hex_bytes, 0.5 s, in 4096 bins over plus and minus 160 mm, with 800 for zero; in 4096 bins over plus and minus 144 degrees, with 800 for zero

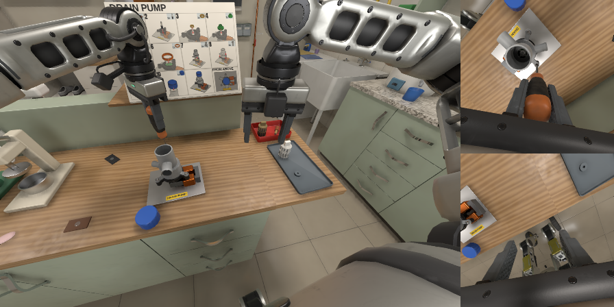R 78 217 279, 0 100 0, 100 0 -7, 68. L -210 240 380, -3 100 -2, -74 -1 67, 29. Base. Head -20 44. Camera 469, 0 69 72, 100 0 0

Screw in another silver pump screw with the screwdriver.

80080080080080080062D7FC80B8017E07FBB8DFFF800800800800800
